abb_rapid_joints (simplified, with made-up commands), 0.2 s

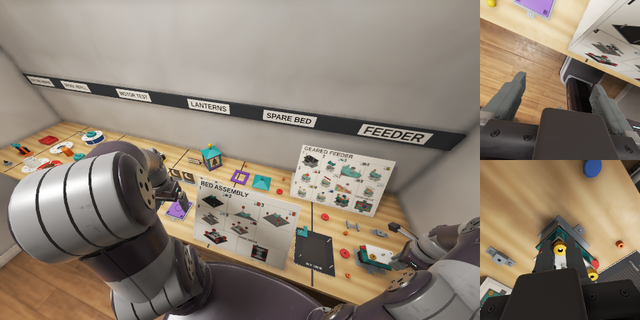R joints 45 28 29 88 0 35 80, 353 -478 900, 0 0 -100, -82 57 0, 19. L joints 42 -13 15 128 0 50 -30, 235 348 1072, 1 1 -100, 21 -98 -1, 94. Torso joints 705. Base. Camera 20 24 1586, 69 22 -69, 30 -95 0
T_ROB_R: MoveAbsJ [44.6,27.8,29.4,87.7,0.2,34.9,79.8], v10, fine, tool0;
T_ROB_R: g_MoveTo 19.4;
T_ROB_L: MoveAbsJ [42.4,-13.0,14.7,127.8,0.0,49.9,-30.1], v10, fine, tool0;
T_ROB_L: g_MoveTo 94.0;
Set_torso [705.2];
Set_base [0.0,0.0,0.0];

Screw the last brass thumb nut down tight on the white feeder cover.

T_ROB_R: MoveAbsJ [44.5,27.8,29.4,87.7,0.1,34.9,107.0], v10, fine, tool0;
T_ROB_R: g_MoveTo 0.4;
Set_base [0.1,-0.1,0.0];
